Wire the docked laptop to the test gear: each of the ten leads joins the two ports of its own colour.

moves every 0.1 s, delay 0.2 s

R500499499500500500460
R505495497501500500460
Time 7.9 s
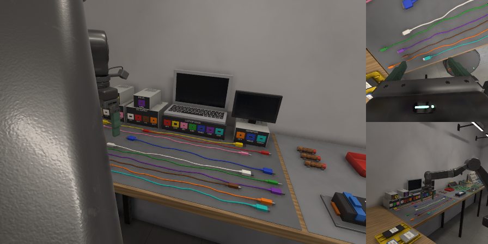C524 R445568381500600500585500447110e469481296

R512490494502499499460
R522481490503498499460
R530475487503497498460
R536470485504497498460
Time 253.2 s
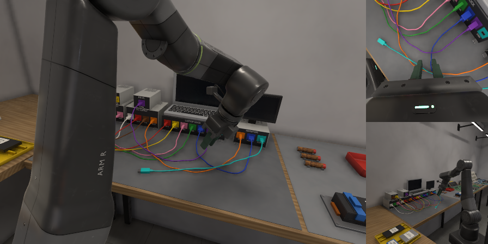C524 R523579384469590530569500572024e478484311

R466500490500481500500
R466500489500482500500
R466499489500482500500
R465500489500481500500
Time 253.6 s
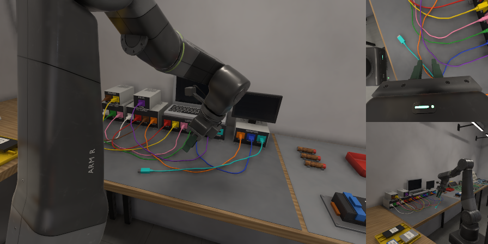C524 R506579379461590519543500590024e472482308

R466502490500481500500
R467504491500482501500
R469506491500483501500
R475505492500486500500
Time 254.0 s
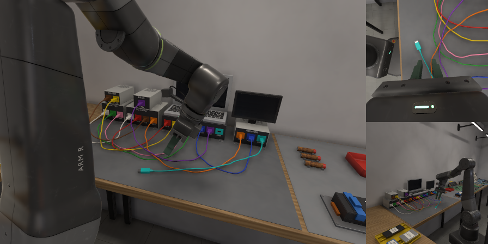C524 R491580374457590507516500599024e467481305

R482504494500490500500
R490502497500495500500
R496501499500498500500
R499500499
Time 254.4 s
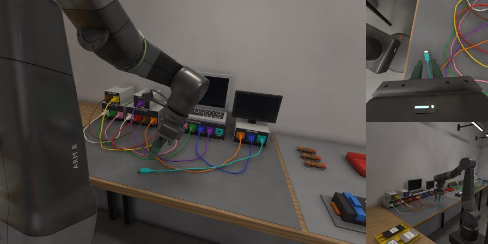C524 R482582371457590499498500600024e465481304

hold
hold
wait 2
R501500500
hold
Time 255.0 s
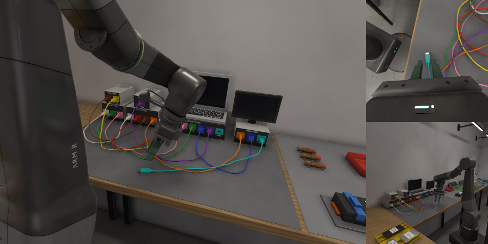C524 R481582371457590499496500600024e465480304

R500500500
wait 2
R497509500500499500500
R494518500500498500500
R493523500
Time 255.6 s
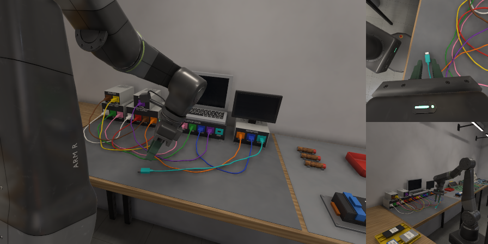C524 R481582371457590499496500600024e465481304

R494525500500499500500
R496521500
R498515499
R500507499
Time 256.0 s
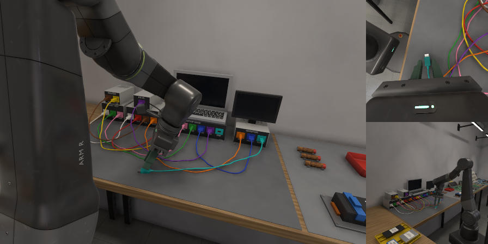C524 R479593371456590497494500600024e466482311

hold
R500500500
R500500500500500500476
hold
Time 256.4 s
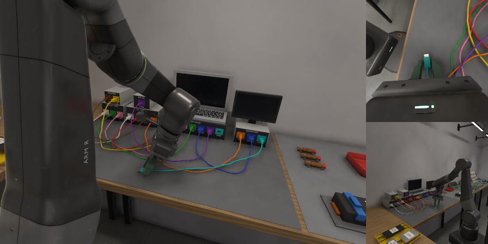C524 R478596371457590497494500600024e467482312

hold
hold
hold
hold
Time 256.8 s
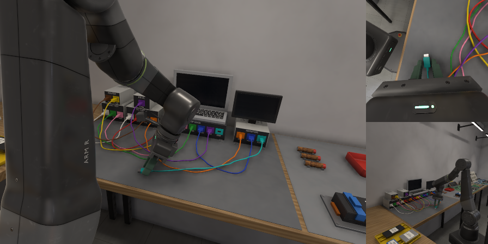C524 R478596371456590497494500600016e467482312

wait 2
R500490499500504500500
R500480500500508500500
R502472501500512500500
R505470503500516500500
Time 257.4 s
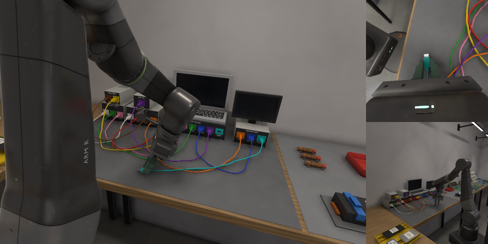C524 R479593371456590499498500600016e466481309

R512477507500518500500
R520487512500518500500
R525494516500519500500
R526498516500519500500
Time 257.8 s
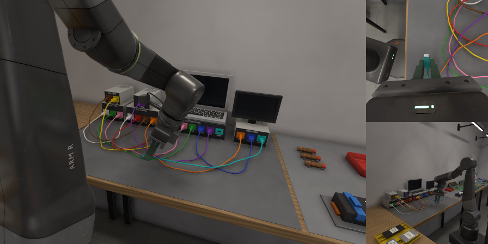C524 R482583374458590510522500597016e465480302

R526499516500519500500
R526499517500519500500
R526498517501519500500
R526499516501519500500
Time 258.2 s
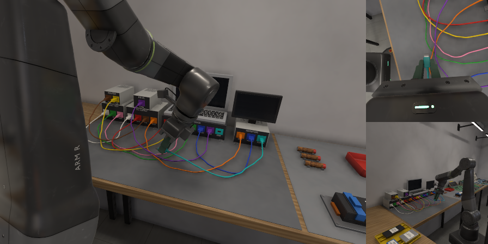C524 R494582382462590521549501587016e468481306

R526498516500519499500
R526498517500519499500
R526498517500519500500
R526499516500519500500
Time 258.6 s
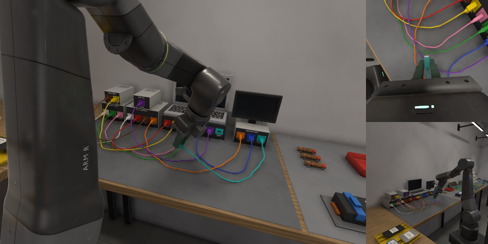C524 R505581390470590531572500569016e471482309

R526498516500518500500
R526498516500518500500
R526498516500519499500
R526498516501519499500
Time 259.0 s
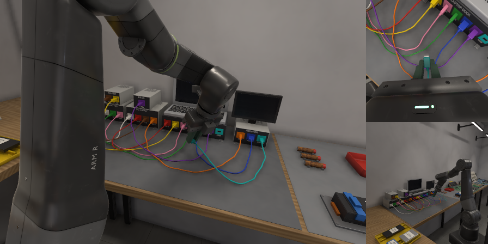C524 R517581397479590538589501546016e475484314

R526498516501519500500
R526498516500519500500
R525499517500519500500
R525499517500519499500
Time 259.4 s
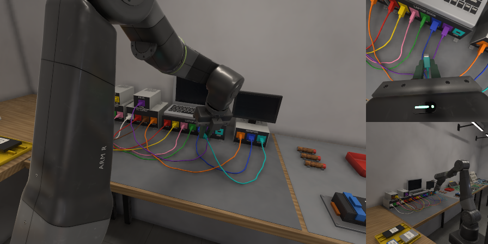C524 R528580405491590543598501519016e478486319

R523503517500519499500
R520509518500518500500
R514516519501516500500
R508519519501513499500
